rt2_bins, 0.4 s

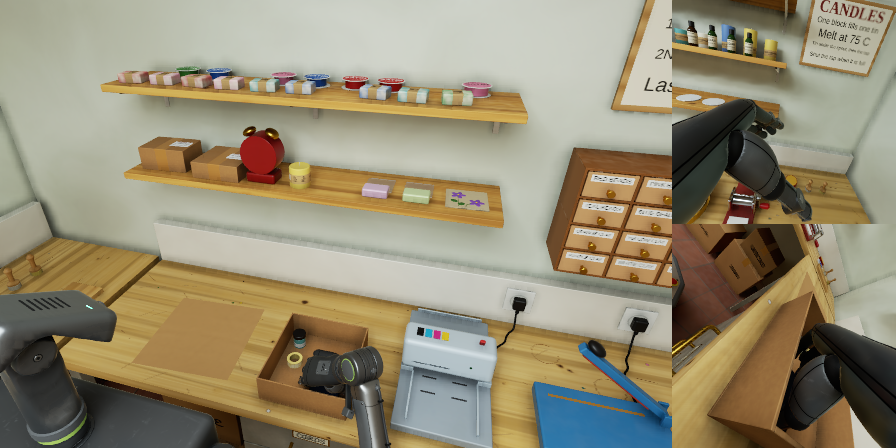R 537 -212 21, 44 0 -90, 0 100 0, 53, tips 17 6 148, 17 103 149, 7 52 89, -12 48 79, -26 47 71. L 419 644 567, 63 42 -65, 34 -91 -25, 114, tips 18 13 147, 25 -124 148, 5 -124 149, -15 -125 145, -33 -123 122. Camera -191 -450 962, 84 24 -50, 27 -96 0

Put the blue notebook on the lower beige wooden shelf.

0 128 128 128 128 128 128 182 130 153 125 131 103 124 128 128 125 128 128 125 128 128 125 128 128 128 128 128 128 0 128 128 128 128 128 128 128 128 128 128 128 128 128 128 128
